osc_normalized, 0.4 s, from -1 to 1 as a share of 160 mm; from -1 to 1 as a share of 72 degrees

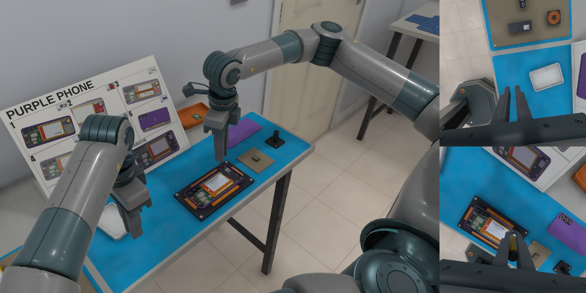R 559 58 927, 1 0 -100, 42 -91 0, 14. L 513 372 940, 0 0 -100, 100 -2 0, 13. Base. Camera 83 537 1545, 53 -53 -66, -70 -71 0

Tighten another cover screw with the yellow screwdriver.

[0.000, -0.005, -0.002, 0.005, 0.002, -0.681, 1.00, 0.002, 0.000, -0.001, 0.000, 0.000, 0.000, 0.80, 0.000, 0.000, 0.000]
